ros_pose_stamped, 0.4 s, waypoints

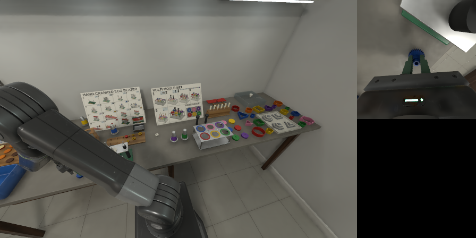R 367 428 27, 0 0 -100, -77 -64 0, 18. Base. Camera -87 -20 685, 74 -20 -65, -27 -96 0
pose: {position: {x: 0.3669, y: 0.4282, z: 0.0265}, orientation: {x: 0.907, y: -0.422, z: 0.000, w: 0.001}}
gripper: {position: 0.0182}
base: {forward: 0.0000, left: 0.0000, turn_left: 0.000}

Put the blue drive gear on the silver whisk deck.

pose: {position: {x: 0.3665, y: 0.4283, z: 0.0528}, orientation: {x: 0.907, y: -0.422, z: 0.000, w: 0.000}}
gripper: {position: 0.0000}
base: {forward: 0.0000, left: -0.0002, turn_left: 0.000}
